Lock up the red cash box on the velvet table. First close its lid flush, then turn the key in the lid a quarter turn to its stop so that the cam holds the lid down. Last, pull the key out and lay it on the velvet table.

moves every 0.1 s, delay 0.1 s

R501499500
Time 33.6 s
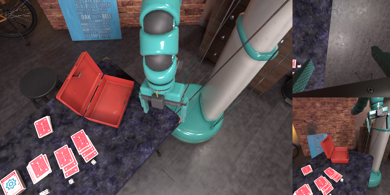C562 R510630308510596475592481466110e511578376

R499500502500502499500
R494501503500505497500e493501505
R488503505499509495500e485501508
R482503506498512492500e480504512
R479503508498515490500e482512513
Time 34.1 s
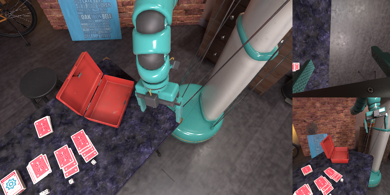C562 R505631309514595473586474455110e506579380

R477502509498516490500
R477503510498516490500
R477504510498516490500
R477504511498517490500
R477504512499517490500
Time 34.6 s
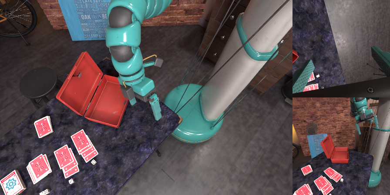C562 R492633314522591464563458434110e499588386

R478505512499516490500
R478503511498516490500
R479503512498516489500e486514516
R479503513498516489500e484510520
R478501514498516490500e486510519
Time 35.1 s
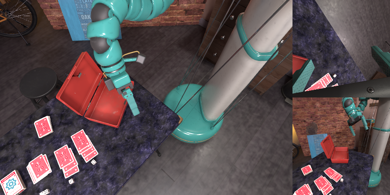C562 R481635320527585455535448422110e494595392

R478501514498516490500
R479501513498516490500
R479502514498516490500
R479503515498516489500e489509522
R479501515498516489500e489506523
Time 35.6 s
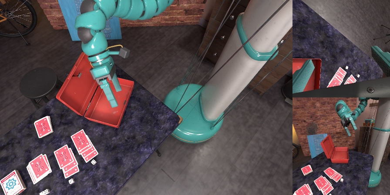C562 R468636328528577443496441419110e487602403

R479500515498516490500e492508519
R479501515498517490500
R479502515498516490500
R479502516498516490500
R479501517499517490500
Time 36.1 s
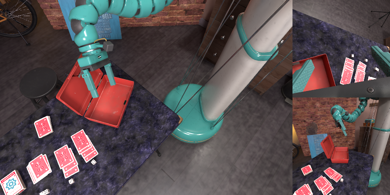C562 R456637336523570433462443427110e484608411

R480501518499517490500
R480502518499516490500
R480503519500516490500
R480503520500516490500
R481503521500516490500
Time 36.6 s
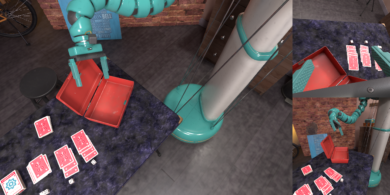C562 R446638345515566427435451442110e482612417

R481503522500517490500
R482503522500517490500
R483503523501516489500
R484503524501516489500
R484503525501516490500
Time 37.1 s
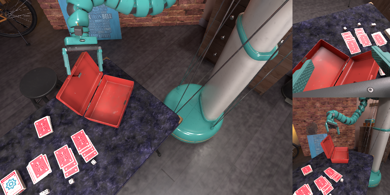C562 R435640359504565424411468468110e482616425

R485503526500516490500
R486503527500516489500
R488504528501515489500
R489503529501515489500
R490503529501516489500
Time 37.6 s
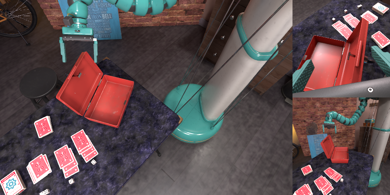C562 R428642372496565425401485492110e481618431

R490503530501516489500
R491503530501515489500
R493503527501514490500
R495503523501512491500
R497502518501509493500
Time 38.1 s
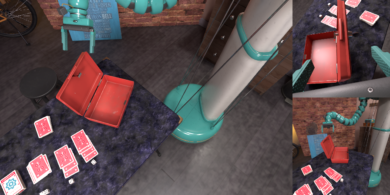C562 R423643389488568428403505522110e482619438

R499501512501506496500
R500500506500503498500
R501499501500501499500
hold
hold
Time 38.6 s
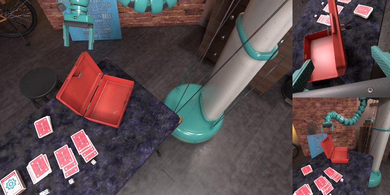C562 R422644393487569429404510528110e482619439

R501500499
hold
hold
R502499498
hold
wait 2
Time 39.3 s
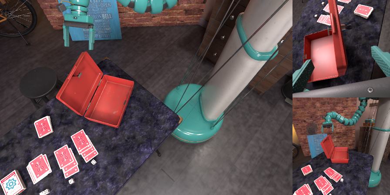C562 R422644392487569429404510527110e482619439

R498506488500501500460
R495515477500501500460
R497524473500501500460
R500529476
R507526481501501502461
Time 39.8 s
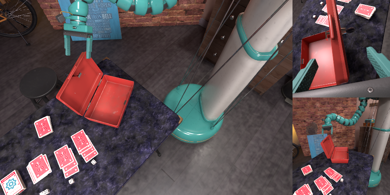C562 R421653383486569429405510528072e482623435

R515519486503500505500e523513477
R523506490505500508500e534506467
R529495495506500511500e542498461
R534494496508500513500e549496457
R535496495510501515500e555496456
